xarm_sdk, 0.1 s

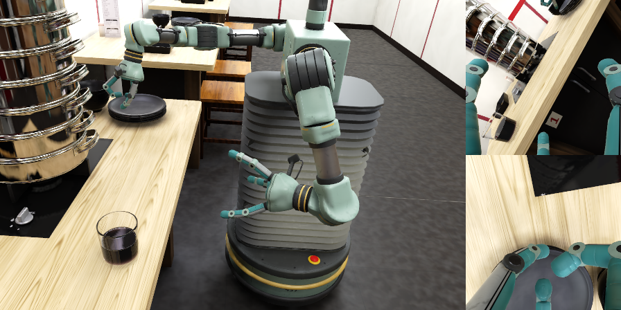R 647 129 88, 21 26 -94, 77 -64 0, 9, tips 0 0 147, 16 9 108, -16 9 108. L 251 553 87, 88 -45 -12, -46 -80 -38, 142, tips 0 82 147, 71 -41 147, -71 -41 147. Camera 267 1314 603, 0 -87 -50, -100 -3 5
right.set_servo_cartesian([646.6, 129.1, 87.5, -179.7, -19.7, 50.0])
right.set_gripper_position(55)
right.move_thumb(0.0, 0.2, 146.7)
right.move_index(16.2, 9.4, 108.3)
right.move_middle(-16.2, 9.5, 107.9)
left.set_servo_cartesian([250.7, 553.3, 87.2, -108.1, -66.4, -100.2])
left.set_gripper_position(850)
left.move_thumb(0.0, 82.0, 146.6)
left.move_index(71.1, -41.1, 146.5)
left.move_middle(-71.1, -41.0, 146.5)

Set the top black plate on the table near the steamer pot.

right.set_servo_cartesian([649.4, 140.2, 65.4, -180.0, -20.0, 49.8])
right.move_thumb(0.0, -0.2, 146.8)
right.move_index(15.6, 9.2, 108.5)
right.move_middle(-16.7, 9.4, 108.4)
left.set_servo_cartesian([250.6, 552.9, 87.5, -108.0, -66.3, -100.4])
